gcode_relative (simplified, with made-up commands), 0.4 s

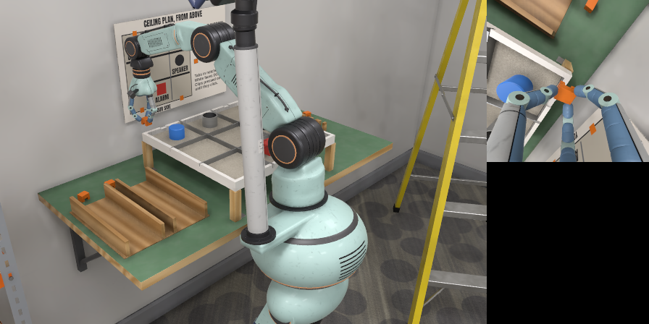R 630 66 195, 2 0 -100, 100 4 2, 28, tips 0 -26 147, 18 9 148, -16 10 148. Base. Camera -815 957 891, 64 -61 -47, -69 -73 0

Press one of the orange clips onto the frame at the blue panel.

G91 G1 X-2.5 Y-40.4 Z0.1 A-0.4 B-0.3 C-1.0 S12.9
